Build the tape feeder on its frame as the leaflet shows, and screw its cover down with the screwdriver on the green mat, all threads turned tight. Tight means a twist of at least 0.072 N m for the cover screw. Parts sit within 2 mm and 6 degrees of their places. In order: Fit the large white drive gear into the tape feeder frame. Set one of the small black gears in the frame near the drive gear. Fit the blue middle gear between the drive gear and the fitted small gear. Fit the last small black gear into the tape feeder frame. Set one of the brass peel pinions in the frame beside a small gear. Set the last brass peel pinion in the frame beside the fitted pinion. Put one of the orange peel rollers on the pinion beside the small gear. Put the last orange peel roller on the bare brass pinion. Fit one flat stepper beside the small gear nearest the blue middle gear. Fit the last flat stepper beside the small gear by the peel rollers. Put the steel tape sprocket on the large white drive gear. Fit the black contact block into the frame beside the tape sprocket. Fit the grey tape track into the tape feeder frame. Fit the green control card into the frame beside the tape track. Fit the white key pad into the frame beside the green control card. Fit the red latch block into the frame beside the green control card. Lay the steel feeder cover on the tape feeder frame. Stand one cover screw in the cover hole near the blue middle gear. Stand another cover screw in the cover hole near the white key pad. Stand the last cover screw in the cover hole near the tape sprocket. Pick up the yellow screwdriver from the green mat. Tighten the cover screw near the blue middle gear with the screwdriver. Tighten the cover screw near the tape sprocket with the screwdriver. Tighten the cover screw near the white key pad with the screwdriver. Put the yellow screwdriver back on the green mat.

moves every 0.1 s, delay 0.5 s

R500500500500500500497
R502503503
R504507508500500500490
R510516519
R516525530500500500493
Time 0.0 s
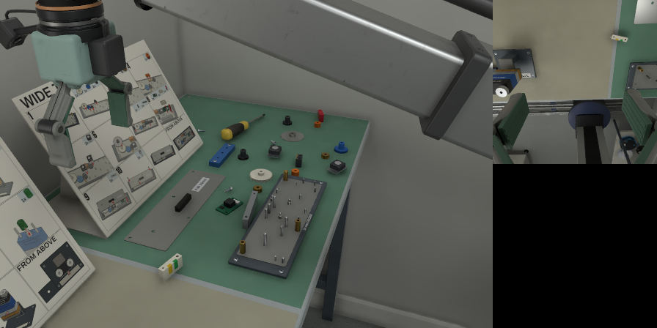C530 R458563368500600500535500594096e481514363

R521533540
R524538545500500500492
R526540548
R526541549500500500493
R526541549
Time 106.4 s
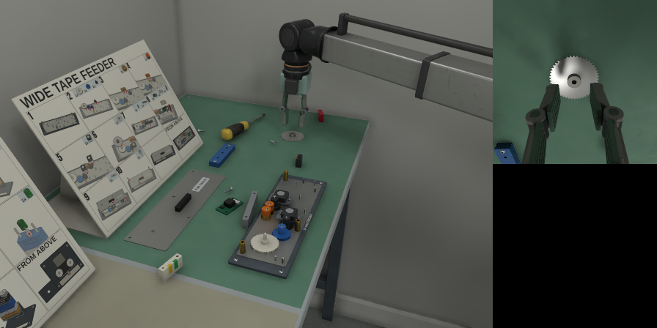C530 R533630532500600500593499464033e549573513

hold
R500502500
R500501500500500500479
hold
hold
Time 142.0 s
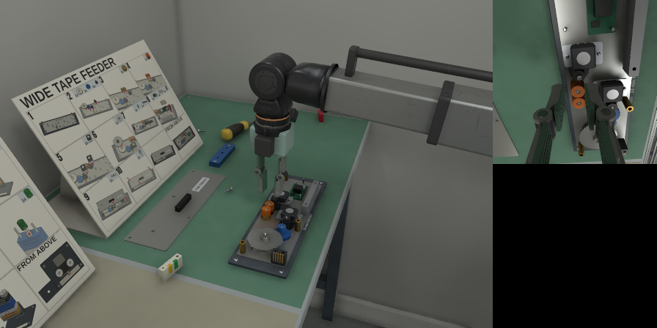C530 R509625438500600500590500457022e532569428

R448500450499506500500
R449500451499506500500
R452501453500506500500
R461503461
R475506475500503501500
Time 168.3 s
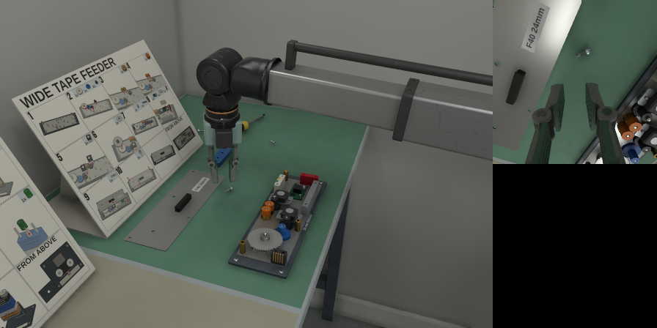C530 R487625454500600506600500506024e508570440

R480506495498513501500
R490506497
hold
hold
R500501500500500500500
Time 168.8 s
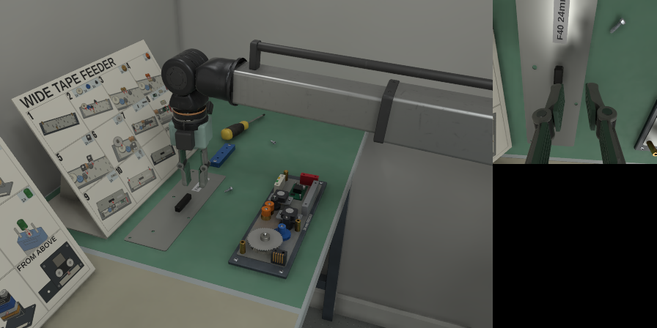C530 R474625450500600502597500476024e496569440

hold
hold
R500502500
R500505500
R500509501
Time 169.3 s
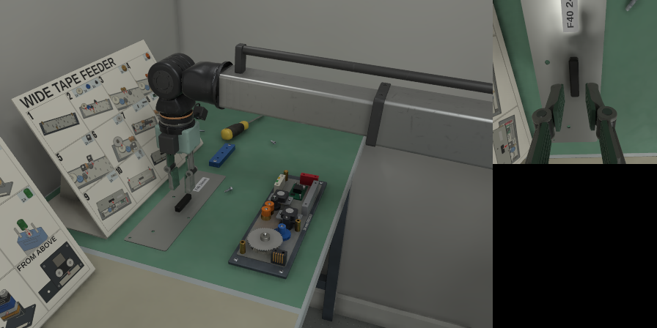C530 R468627449500600500594500465024e492571439

R500513501
R500516501
R500518501
R500517500
R500515500
R500511500
R500508500
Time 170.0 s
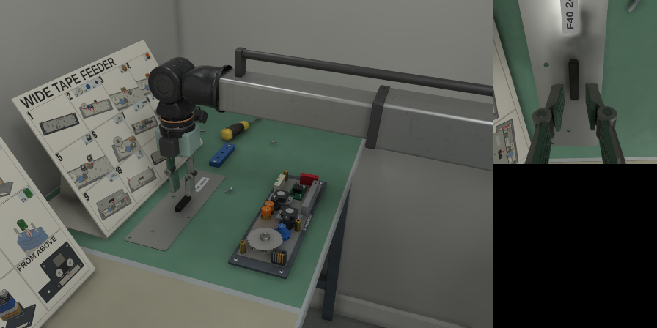C530 R468629449500600500594500465024e492573439

R500505500
hold
hold
R500500500500500500484
hold
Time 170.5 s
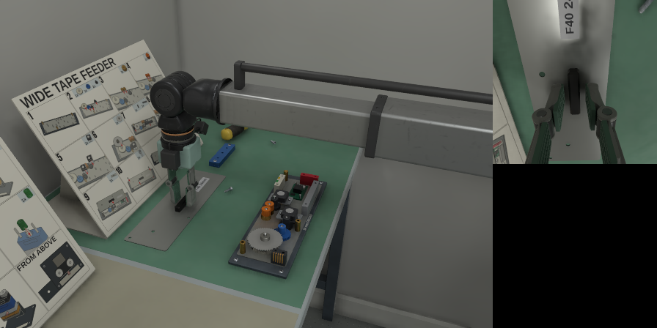C530 R468636449500600500594500465024e492580440

hold
hold
hold
hold
hold
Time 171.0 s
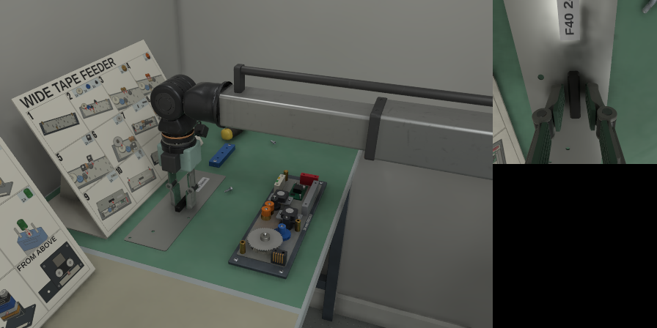C530 R468637449500600500594500465024e492580440

hold
R500496500
R500491500
R500480500
R502471499
R508465498
R518465496
R534473492
R547483488
